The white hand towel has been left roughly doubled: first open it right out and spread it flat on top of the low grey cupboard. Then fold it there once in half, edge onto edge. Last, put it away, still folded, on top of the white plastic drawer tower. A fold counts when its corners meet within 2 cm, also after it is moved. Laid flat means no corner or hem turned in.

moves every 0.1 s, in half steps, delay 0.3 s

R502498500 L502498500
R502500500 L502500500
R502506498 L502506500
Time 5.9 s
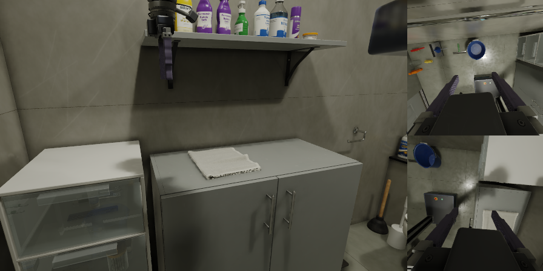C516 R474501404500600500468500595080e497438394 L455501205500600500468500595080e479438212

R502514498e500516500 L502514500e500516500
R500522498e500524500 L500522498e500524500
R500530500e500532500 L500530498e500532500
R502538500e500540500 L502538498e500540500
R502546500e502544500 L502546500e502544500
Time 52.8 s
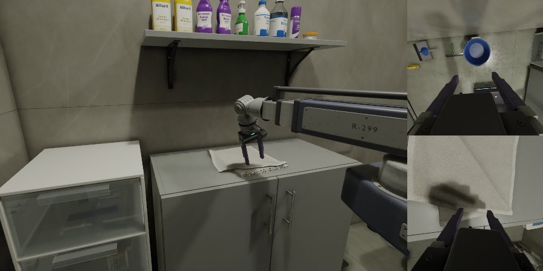C516 R549583457525594523593470521056e548524422 L455587205500600500468500595080e479524212

R448500494506536513500
R446502495506536513500
R448502494504536513500
R448504494502538514500
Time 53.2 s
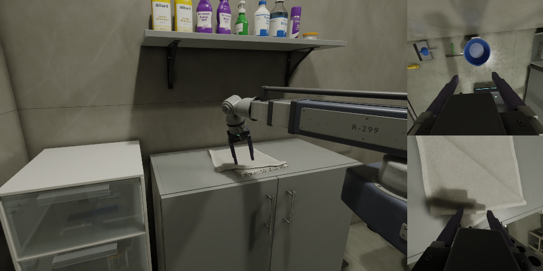C516 R538584456524594522597477493056e539524423 L455587205500600500468500595080e479524212

R450504494501538516500
R448504494501536516500
R450506494497534517500
R455506495493534519500
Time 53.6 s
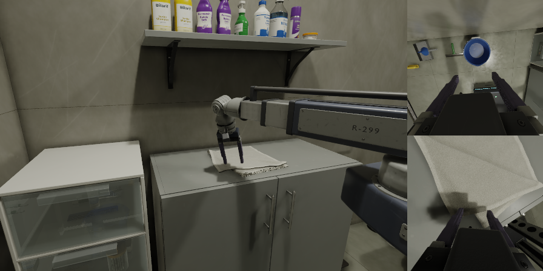C516 R526585455520596518593488464056e531524425 L455587205500600500468500595080e479524212

R459506497488532522500
R467506497484526523500
R479502497483516521500
R492500499487506516500
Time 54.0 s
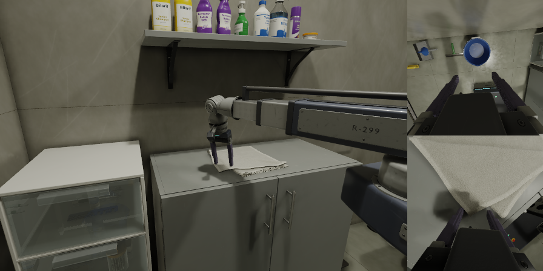C516 R518586454511599510584496446056e527524429 L455587205500600500468500595080e479524212

R498498498491502510500
hold
hold
hold
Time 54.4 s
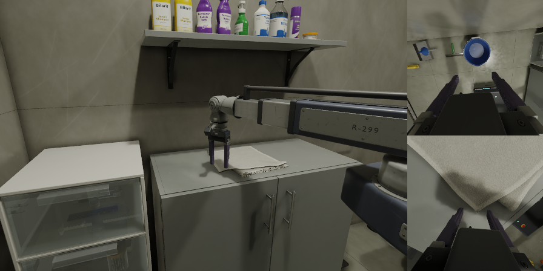C516 R515587454500600500580500440056e530524435 L455587205500600500468500595080e479524212

R502502500 L500502500
R502514500e502516500 L500514500e500516500
R502526500e502530498 L500528500e500530500
R500530500e502534498 L502532498e500534500
R500522500e502524498 L502522498e500524500
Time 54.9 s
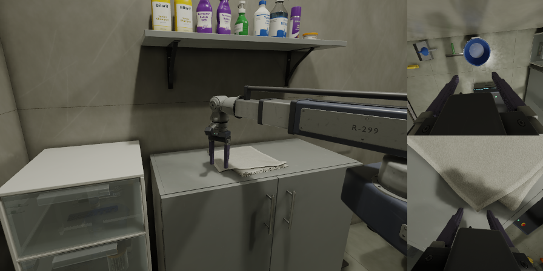C516 R515589454500600500580500440056e530525435 L455589205500600500468500595080e479525212

hold
hold
hold
R502496498502500502460 L500498500
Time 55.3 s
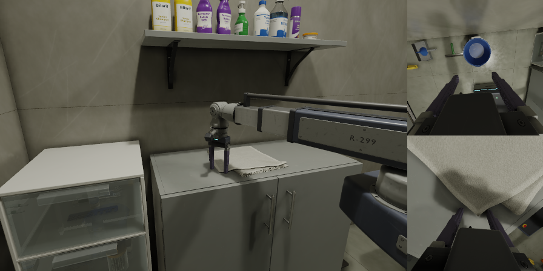C516 R515593454500600500580500440056e530530435 L455593205500600500468500595080e479530212

R504498499502500502460
R508498499500500500460
R508498499
R510498498500500500460
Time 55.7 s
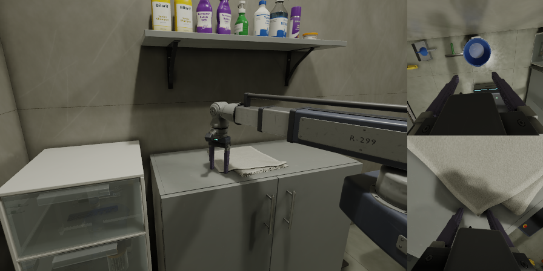C516 R515593454500600501580501440054e531530434 L455593205500600500468500595080e479530212

R510498500500500500490
R512498500500500500490
R510498498500500500490
R510498498500500500492
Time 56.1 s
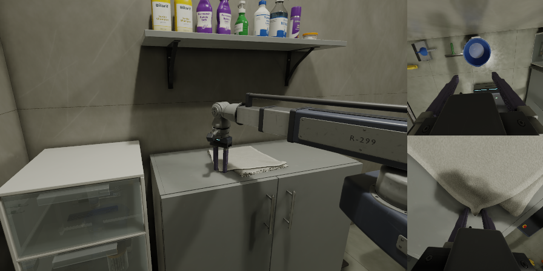C516 R517593454500600500580500440018e532530434 L455593205500600500468500595080e479530212

R506498499500500500495
R506498499
hold
hold
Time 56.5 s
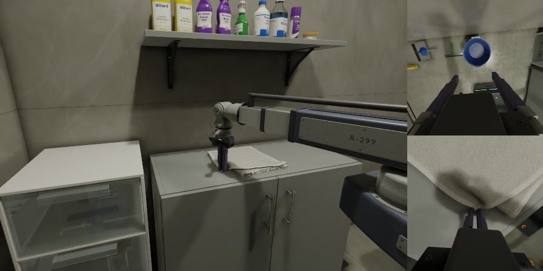C516 R518593454500600500580500440003e534530434 L455593205500600500468500595080e479530213

hold
R500492500 L502494500
R500480500e500484500 L502482500e500484500
R502468500e502470498 L500468498e500470500
R502464498e502466498 L500464498e498466500
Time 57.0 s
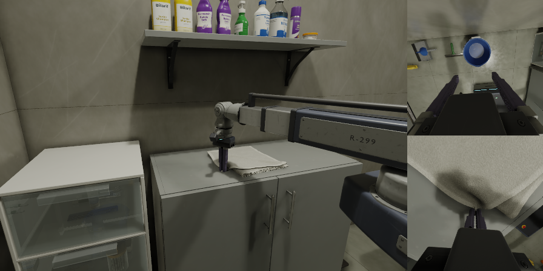C516 R519593454500600500580500440003e534530434 L455593205500600500468500595080e479530213

R502474498e502476498 L500474498e500476500
hold
R500498500
hold
